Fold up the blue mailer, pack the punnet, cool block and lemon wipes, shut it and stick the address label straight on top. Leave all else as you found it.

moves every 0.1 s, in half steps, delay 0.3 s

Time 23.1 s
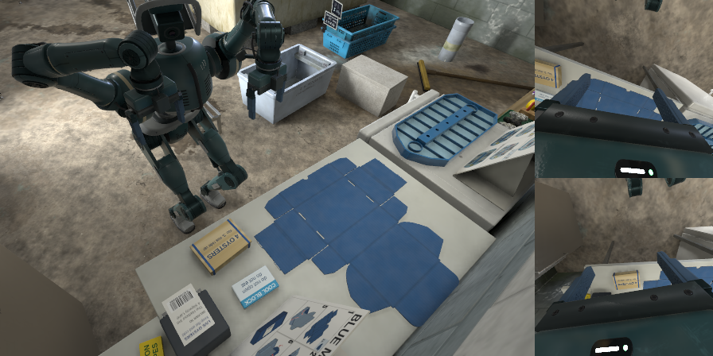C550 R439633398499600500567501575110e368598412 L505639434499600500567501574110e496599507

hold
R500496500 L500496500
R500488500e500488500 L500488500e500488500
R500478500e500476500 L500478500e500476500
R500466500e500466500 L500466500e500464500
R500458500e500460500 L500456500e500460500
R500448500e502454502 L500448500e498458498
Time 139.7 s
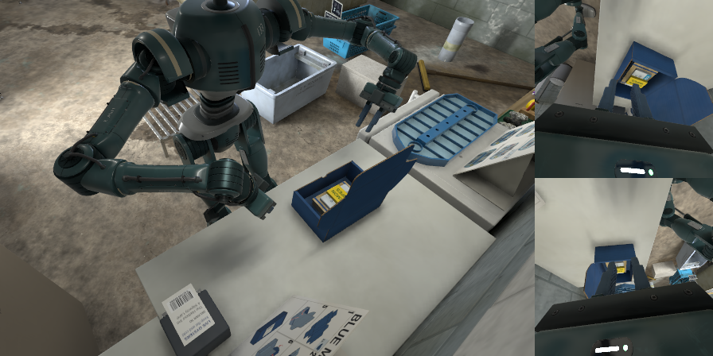C550 R507652356535587535429500570027e415616349 L582652433465587465571500429026e590617526

hold
hold
B500501499
B500504496
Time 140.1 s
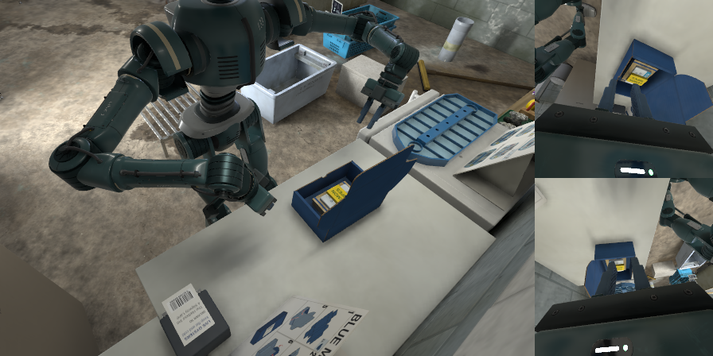C550 R507649356535587535429500570027e415613349 L582649433465587465571500429026e590614526

B499508491
B499514485
B499520478
B499525472
R502500500 B499528468
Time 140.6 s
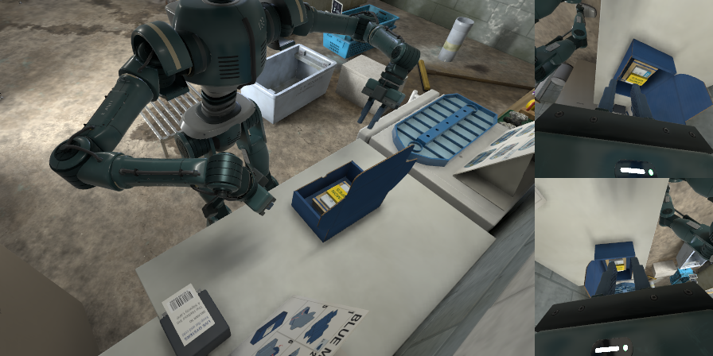C550 R507649357536587535430500571027e414613351 L583649433464587465570500428026e591614526

B499532464
B499534462
B499536460
B499537459
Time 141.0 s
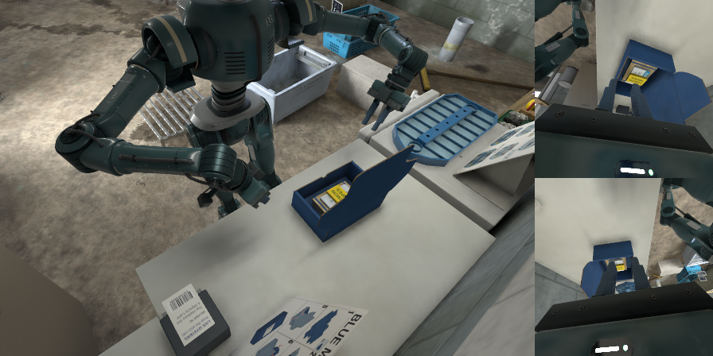C550 R504649361538587532436500577027e412613363 L586649431462587468564500423026e602614523

B499536459
B499535460
B499533463
B499530466
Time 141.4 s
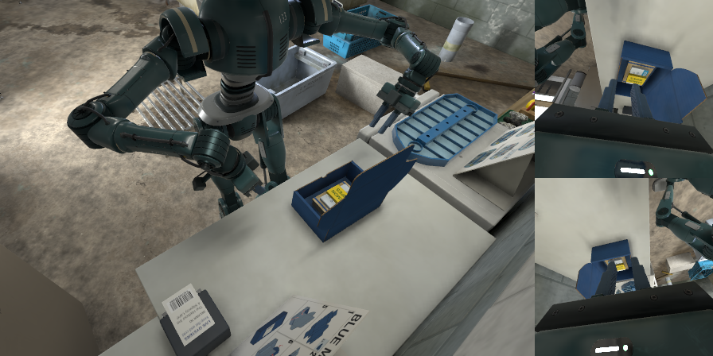C550 R502649369542587527445500584027e410613381 L592649428458587473554500416026e618614518

B499527470
B499522475
B499517481
B499511487
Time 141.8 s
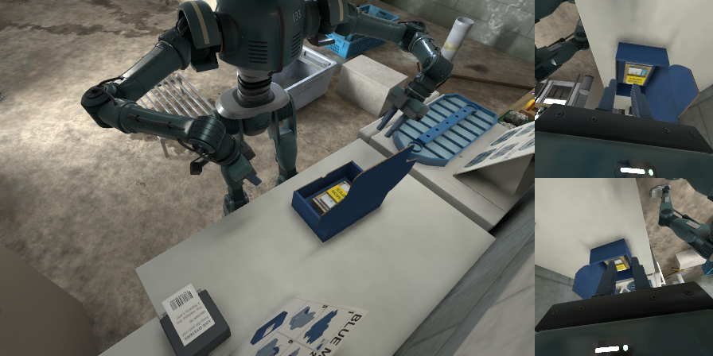C550 R500649376544587522455500589027e410613398 L596649425455587478545500411026e632614511

B499506493
hold
hold
hold
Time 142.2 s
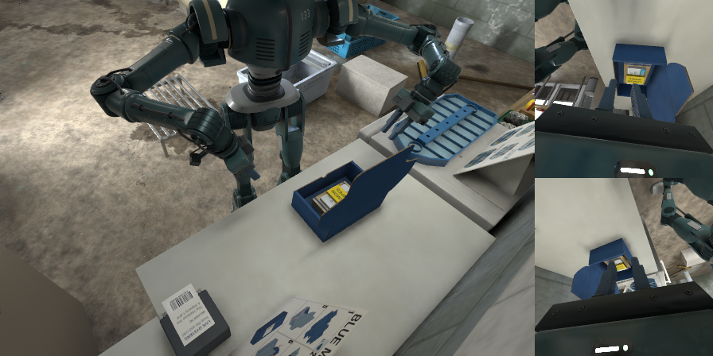C550 R499649380546587519461500592027e411613408 L598649423454587480539500408026e640614506

hold
R506500497 L506498497500496500500
R535498476500494500500 L536490482500482500500
R566494456500486500500 L567480464500468500500
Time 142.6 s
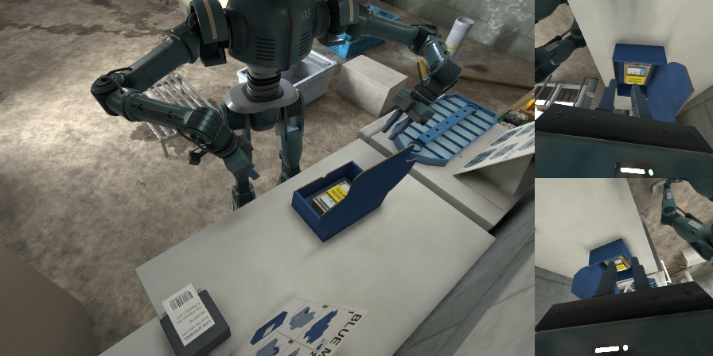C550 R499649380546587519461500592027e411613408 L598649423454587481539500408026e640614506

R583494446500484500500 L575482449500472500500
R584494442500484500500 L566488438500484500500
R576494441500486500500 L553492432500492500500
R572492440498488500500 L544494435
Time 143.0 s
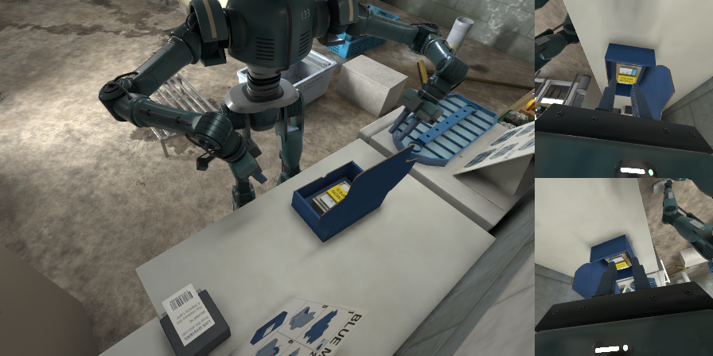C550 R506648375545587522456500590027e420614403 L605647419457587475550500413026e640613506

R564492437498492500500 L527498459
R559492433498496500500e603470480 L510498485
R548492433
R542492435
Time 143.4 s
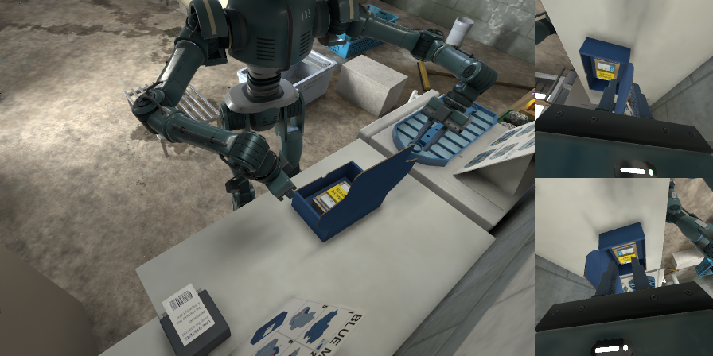C550 R523647363542586527447499585027e442614394 L617645405458587472557501418026e638613494

R528496453
hold
hold
hold
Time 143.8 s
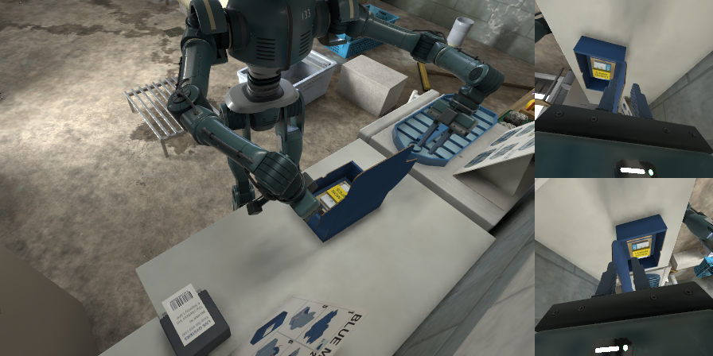C550 R534646349542586528445499583027e465607391 L619645403459587472557500418026e638613493

hold
hold
L502500500
L502500498
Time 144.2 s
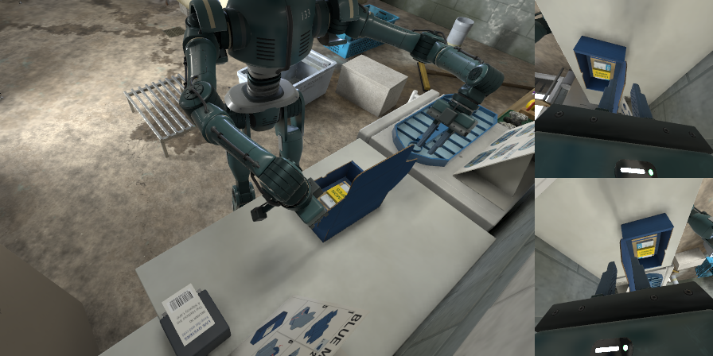C550 R536646347542586528445500584027e469606392 L619645403459587472557500418026e638613493

hold
hold
hold
R510522501502502500500 L493518493502500500500
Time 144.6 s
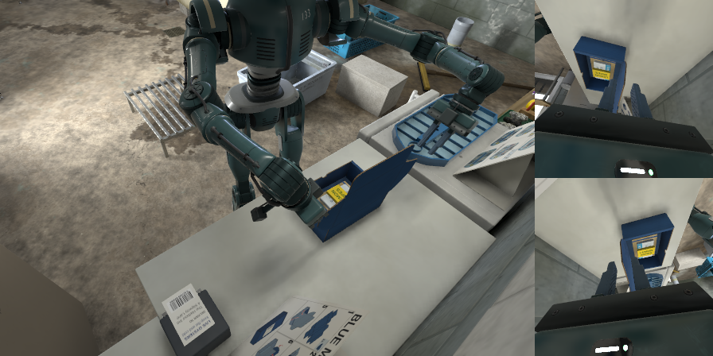C550 R536646347542587528445500584027e469606392 L619645403459587472557500418026e638613493

R520546504502504502500 L485536488504500502500
R527560511 L480552483
R523552513500500500485 L480550483500500500486e495512493
R503510504500500500500 L494510497e500498500
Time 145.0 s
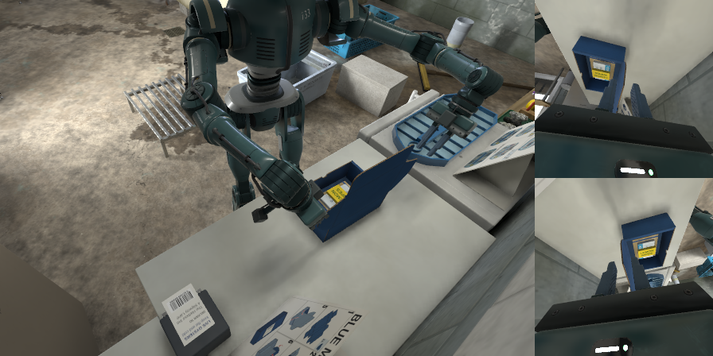C550 R537649347542586528446499584027e470606392 L618647402459587473557501418026e637614492

R485468490 L515466510e505486507
R483464490 L517464512e505488507
Le503492504
hold
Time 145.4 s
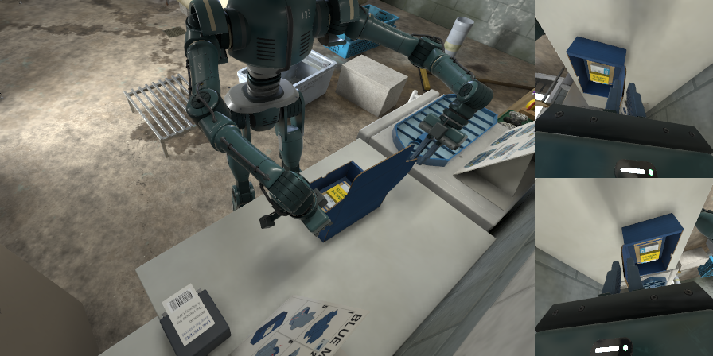C550 R540655348542587528447498585012e472611393 L616652400458587473557502418012e636616490

R500500498
hold
hold
R524550517502500500497 L476550485500496502500
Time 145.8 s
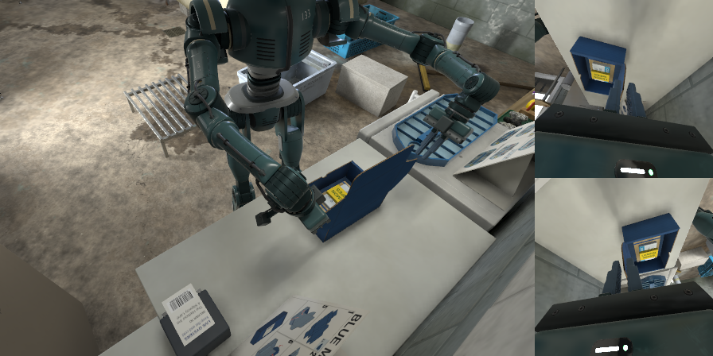C550 R538652347542587528447498585012e471609392 L617649402458587473557502418012e637614491

R544592532502504500500 L453594472500492502500
R533574530500518500497e473546503 L458574483500478502500
R508526519498534500500e432528498 L475524503496462503500
R491504523498550502497e412522497 L482498516492446503500
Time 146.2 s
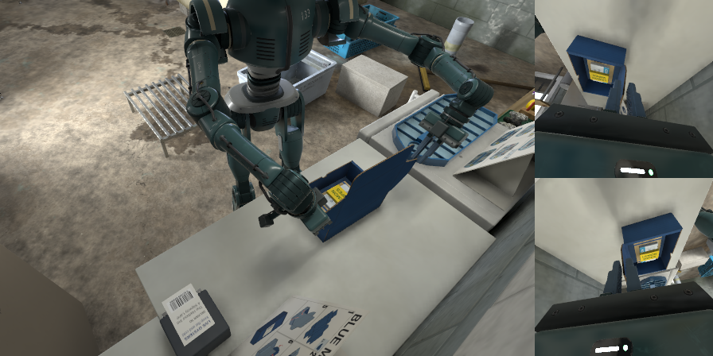C550 R541658350541586528447498585007e472610393 L614656400458586472558502419012e636616490

R491506527500560500500e409524503 L480498518489436505500
R492506529498566498500e415516506 L474500515485432504500
R494508532496570498500 L468502514481432504500e503512545
R498510534495570495500 L465502510478432501500e494534530
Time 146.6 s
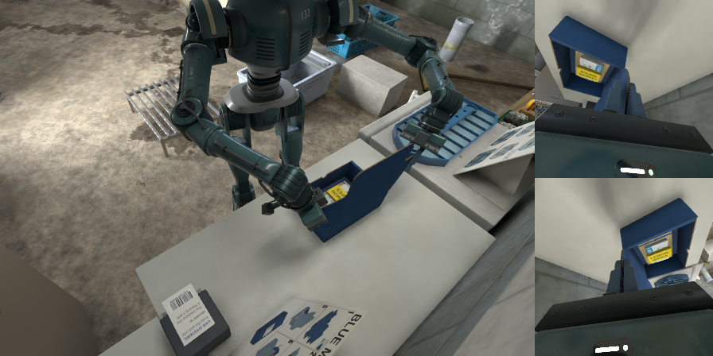C550 R543664355547587515473499596003e461618393 L608662400468584457580501441012e637620496

R502512532495568495505 L463504506474432499500e485548506
R506512533495566493500 L462504499470430498500
R508514531495566493500 L465506494468430498500
R512512530495566491500 L469506490468430496500
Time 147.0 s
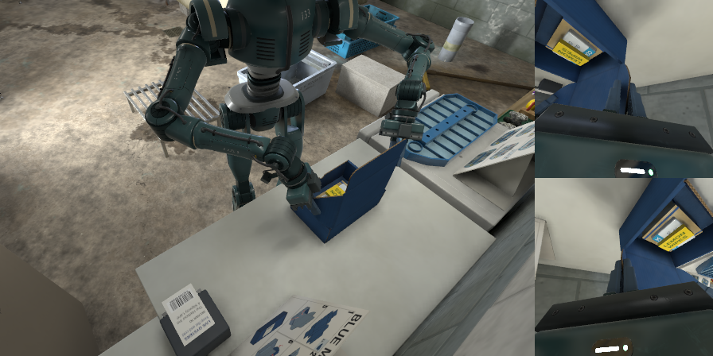C550 R542664362551585485523503597003e445621395 L602662404495576436599497488012e638622507

R515512526497566492500 L473506489470430494500
R517510522499562492500 L475502489472434495500
R516510516499554492505 L479502489477442493500e420562426
R515508512499540494500 L485504492483454494500e437540440
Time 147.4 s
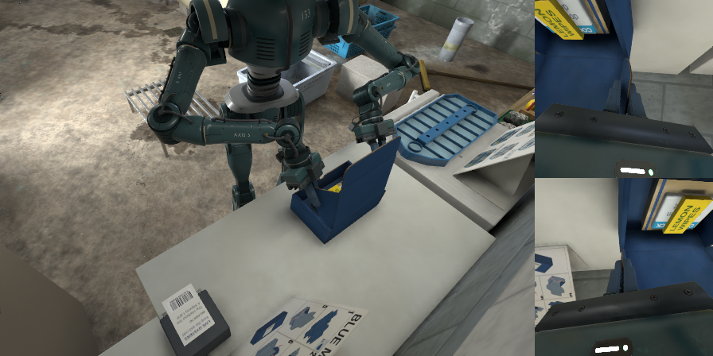C550 R544665368544579458567503574003e445625396 L595663403532560426592498538012e630638500

R509508505498526498500 L491504493488470497497
R503510504492514497500 L494506499489486495497
R497516506485504494500 L495510507485498488497
R493520507479500489500 L495516511482504484500
